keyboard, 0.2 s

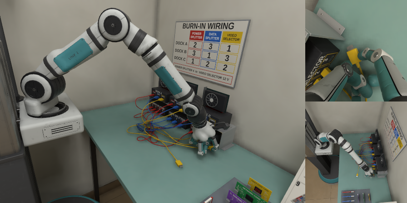R 292 476 679, 47 87 15, -84 49 -24, 39, tips 0 28 99, 16 -3 147, 16 22 108, -16 22 108, -16 -3 146. Base. Camera 1305, 2 36 93, 100 -6 0

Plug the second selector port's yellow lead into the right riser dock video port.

> d2 r2 s14 q6 x1
